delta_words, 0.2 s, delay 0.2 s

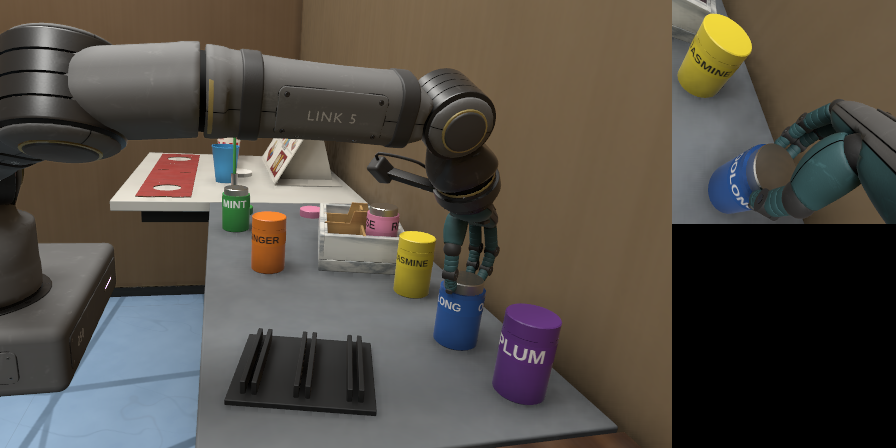R 165 211 522, 0 100 0, 68 0 73, 41, tips 13 11 105, 18 65 106, 3 65 106. Base. Camera 293, 2 29 96, 100 -7 0

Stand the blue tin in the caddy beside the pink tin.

R up 9 away 1 close 18t502519497i500489498m500492498 B500500500
